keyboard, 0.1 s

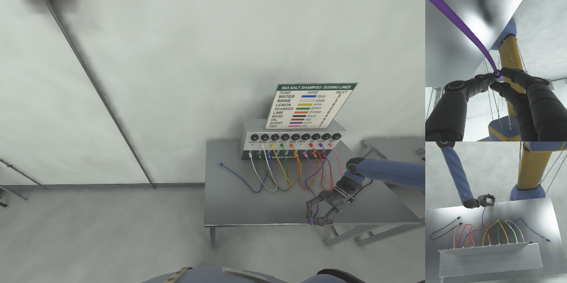R 520 808 268, -64 64 -42, 44 -14 -89, 0, tips 0 -13 175, 15 18 178, -15 -4 174. Base. Camera 1745, 0 68 73, 100 1 0

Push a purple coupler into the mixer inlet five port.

> a4 r4 w4 e4
